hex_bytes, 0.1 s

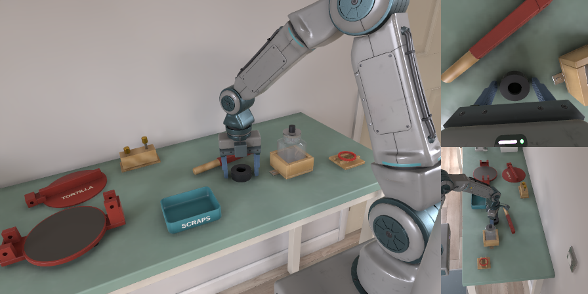R 20 479 719, 0 100 2, 100 0 2, 76. Camera 494, -4 48 88, 100 8 0

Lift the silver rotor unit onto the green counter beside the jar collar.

8118147248018437FD4ED
